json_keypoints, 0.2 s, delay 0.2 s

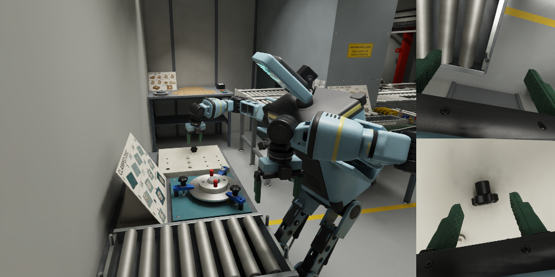R 379 -579 73, 1 -23 -97, -100 -2 0, 62. L 438 279 199, 0 0 -100, -97 23 0, 110. Base. Camera 886 806 622, -37 -86 -34, -92 40 -1
{"right": {"points": [378.4, -551.0, 189.8, 419.8, -578.1, 73.1, 338.3, -579.8, 73.0]}, "left": {"points": [438.3, 278.9, 318.7, 374.7, 294.4, 199.0, 501.2, 264.5, 198.5]}, "base": [0.0, 0.0, 0.000]}

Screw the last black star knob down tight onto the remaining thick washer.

{"right": {"points": [376.4, -503.9, 176.6, 419.0, -561.6, 72.1, 337.5, -564.0, 72.0]}, "left": {"points": [438.5, 278.7, 318.5, 374.9, 294.2, 198.8, 501.4, 264.3, 198.3]}, "base": [0.0, -0.1, 0.000]}
